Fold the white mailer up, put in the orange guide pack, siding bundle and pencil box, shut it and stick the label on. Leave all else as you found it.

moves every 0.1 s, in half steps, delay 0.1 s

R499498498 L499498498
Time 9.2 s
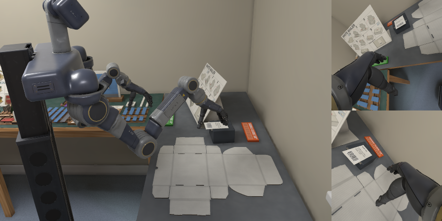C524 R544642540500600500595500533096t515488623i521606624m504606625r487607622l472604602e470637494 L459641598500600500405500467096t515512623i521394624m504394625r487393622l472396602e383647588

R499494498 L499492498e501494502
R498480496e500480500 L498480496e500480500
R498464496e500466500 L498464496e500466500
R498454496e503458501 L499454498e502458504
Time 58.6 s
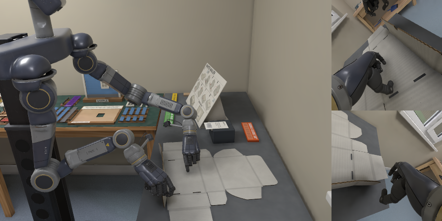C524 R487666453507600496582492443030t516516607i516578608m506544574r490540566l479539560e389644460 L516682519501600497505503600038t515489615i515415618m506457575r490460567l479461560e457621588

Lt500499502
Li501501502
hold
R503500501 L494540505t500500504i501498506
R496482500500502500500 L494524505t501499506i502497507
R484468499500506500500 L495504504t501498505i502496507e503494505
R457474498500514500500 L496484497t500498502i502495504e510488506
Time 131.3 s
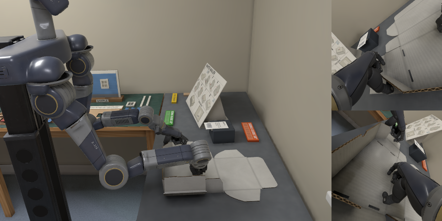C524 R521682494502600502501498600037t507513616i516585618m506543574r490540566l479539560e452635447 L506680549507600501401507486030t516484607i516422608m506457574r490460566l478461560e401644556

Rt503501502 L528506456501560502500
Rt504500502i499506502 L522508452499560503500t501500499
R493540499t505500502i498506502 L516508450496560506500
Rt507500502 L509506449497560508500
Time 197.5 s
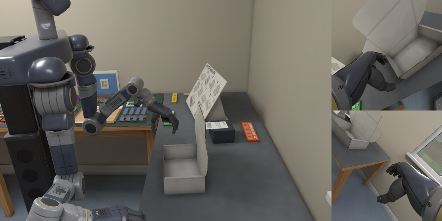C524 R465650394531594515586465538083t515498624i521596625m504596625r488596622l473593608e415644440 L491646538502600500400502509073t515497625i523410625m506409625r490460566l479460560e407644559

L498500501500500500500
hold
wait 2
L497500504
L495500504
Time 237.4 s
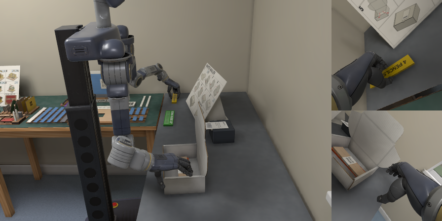C524 R500650456531594514586466537083t515498624i521596625m504596625r488596622l473593608e450644502 L507681730502600500400502508016t515476624i516433625m507456569r490460561l479460555e444624669

Li502516495m500500497r500500497l500500498
hold
L497494499m500500497r500499497l500499498
L497468499
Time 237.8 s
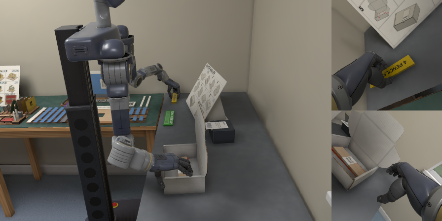C524 R500650456531594514586466537083t515498624i521596625m504596625r488596622l473593608e450644502 L507680730502600500400502508016t515476624i515433625m507456566r490460558l479460553e444624669

L498438496
L504412480t502483496m500499498r499499499l500499499
L511400457
L518414425
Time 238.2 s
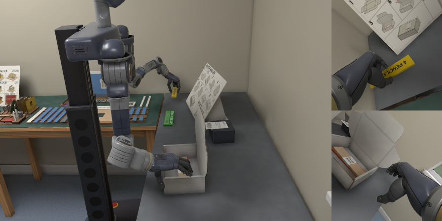C524 R500650456531594514586466537083t515498624i521596625m504596625r488596622l473593608e450644502 L508663726502600500400502508017t515476624i515433625m507455563r490458556l478458551e442625668

L525434399r500498499
L529444389e492530460
L529444389
L526448388
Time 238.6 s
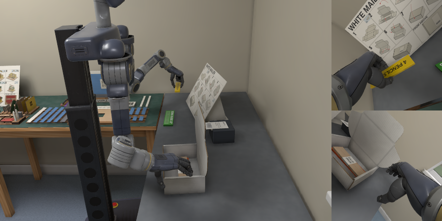C524 R500650456531594514586466537083t515498624i521596625m504596625r488596622l473593608e450644502 L515650703502600500400502507017t515476624i515433625m507455563r490457556l478458551e440632659

L527454385
L526462383
L525472380
L522482379e505518464
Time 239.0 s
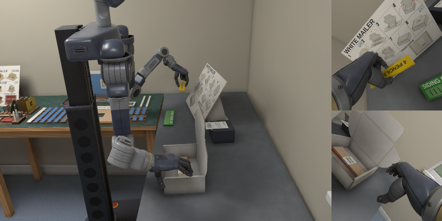C524 R500651456531594514586466537083t515498624i521596625m504596625r488596622l473593608e450644502 L521641677502600500400502507017t515476624i515433625m507455563r490457556l478458551e443637650

L521488377
L521490377
L520490375
L519492376
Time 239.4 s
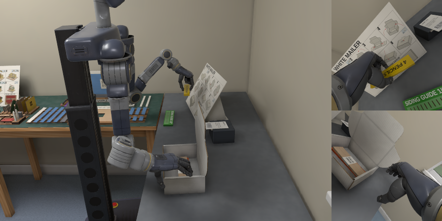C524 R500650456531594514586466537083t515498624i521596625m504596625r488596622l473593608e450644502 L526639650502600500400502508017t515476624i515433625m507455563r490457556l478458551e445640642

L519492378
L513494379e522500494
L503496377e522500494
L485502379498496501500e511504477
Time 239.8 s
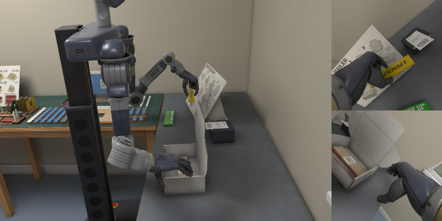C524 R500651456531594514586466537083t515498624i521596625m504596625r488596622l473593608e450644502 L529638622502600500400502508017t515476624i515433625m507455563r490457556l478458551e449641639

L464508382498494501500e496510460
L450512386499494498500e482514453
L443516390499492498500e478510458
L444518392500492500500e495504471
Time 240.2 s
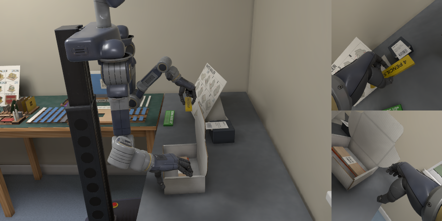C524 R500651456531594514586466537083t515498624i521596625m504596625r488596622l473593608e450644502 L520641596502600500400502502017t515476624i515433625m507455563r490457556l478458551e446643630

L448516390500494500500e527498492
L455518386500496500500
L463520385498496501500
L470520381
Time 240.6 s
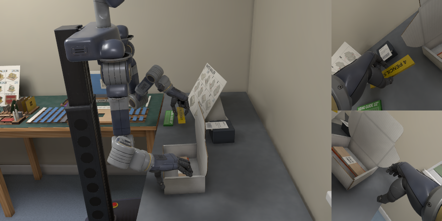C524 R500651456531594514586466537083t515498624i521596625m504596625r488596622l473593608e450644502 L511645571502600500400502498017t515476624i515433625m507455563r490457556l478458551e459642628

L477518378
L481516376
L485516374
L494512375e559458405
